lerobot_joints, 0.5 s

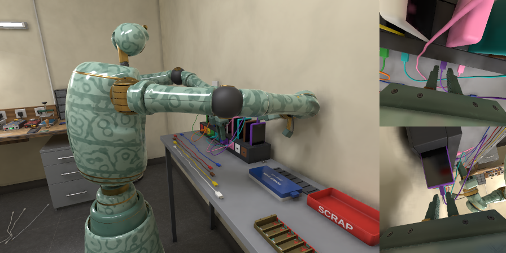R joints 99 46 -96 51 -48 99 -125, 618 -257 197, -1 92 -38, -100 0 0, 17. L joints 112 -5 -112 78 -109 81 -121, 522 -76 75, 18 0 -98, 0 -100 1, 21. Torso joints 248. Base. Camera 35 -956 406, 33 91 -26, 93 -35 -4
{"right_j1.pos": 99.4, "right_j2.pos": 46.0, "right_j3.pos": -96.5, "right_j4.pos": 51.5, "right_j5.pos": -48.4, "right_j6.pos": 99.3, "right_j7.pos": -125.4, "right_grip.pos": 16, "left_j1.pos": 111.7, "left_j2.pos": -4.9, "left_j3.pos": -111.6, "left_j4.pos": 77.7, "left_j5.pos": -109.1, "left_j6.pos": 81.1, "left_j7.pos": -121.0, "left_grip.pos": 19, "t1.pos": 247.5, "forward.pos": 0.0, "left.pos": 0.0, "turn_left.pos": 0.0}

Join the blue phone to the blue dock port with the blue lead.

{"right_j1.pos": 117.3, "right_j2.pos": 57.0, "right_j3.pos": -104.2, "right_j4.pos": 70.4, "right_j5.pos": -60.2, "right_j6.pos": 98.4, "right_j7.pos": -111.6, "right_grip.pos": 16, "left_j1.pos": 120.7, "left_j2.pos": 5.4, "left_j3.pos": -106.1, "left_j4.pos": 103.5, "left_j5.pos": -111.3, "left_j6.pos": 89.8, "left_j7.pos": -99.5, "left_grip.pos": 19, "t1.pos": 248.4, "forward.pos": -0.1, "left.pos": 0.0, "turn_left.pos": 0.0}
